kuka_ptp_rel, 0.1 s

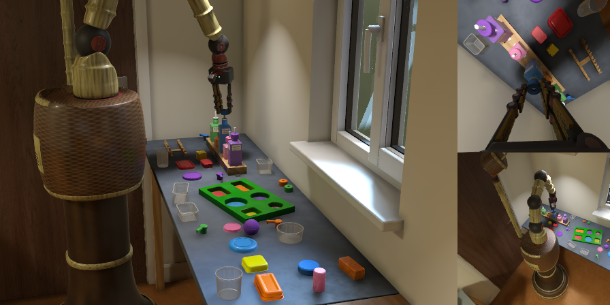R joints -12 20 37 96 19 19 -51, 575 145 1002, 13 13 -98, -71 70 0, 31. Torso joints 394. Camera -247 -2188 1633, 32 89 -32, 94 -34 0

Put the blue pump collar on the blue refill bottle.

PTP_REL {A1 0.02, A2 0.17, A3 0.24, A4 -0.12, A5 0.26, A6 -0.27, A7 -0.29}
GRIP(23.8)
